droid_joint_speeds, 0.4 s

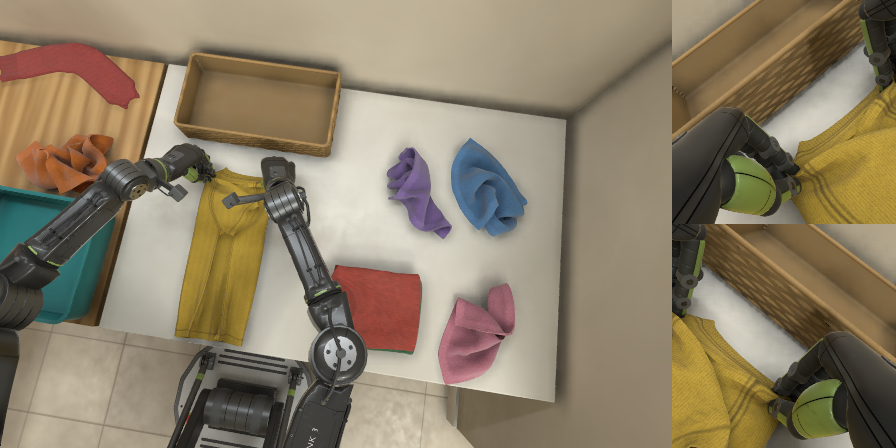R joints 75 15 -84 48 75 -43 24, 683 -56 17, -5 20 -98, 97 26 0, 0, tips 16 41 124, 21 52 126, 3 49 125, -13 47 122, -28 49 110. L joints 72 20 -77 52 72 -46 21, 680 98 19, -5 -20 -98, -97 25 0, 0, tips 16 -38 125, 21 -52 126, 5 -51 127, -13 -47 122, -27 -49 109. Torso joints 349. Base. Camera 443 -265 897, 19 3 -98, 16 -99 0

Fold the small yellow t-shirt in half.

[0.02, 0.02, 0.00, 0.05, -0.02, -0.02, 0.04, 1.00, 0.000, 0.000, 0.000, 0.000, 0.000, 0.000, 0.000, 0.000, 0.000, 0.000, 0.000, 0.000, 0.000, 0.000, 0.000, 0.01, 0.02, 0.00, 0.04, -0.01, -0.02, 0.03, 1.00, 0.000, -0.003, 0.001, 0.000, 0.003, 0.000, 0.000, 0.000, 0.000, 0.000, 0.000, 0.000, 0.000, 0.000, 0.000, 0.000, 0.000, 0.000, 0.000]
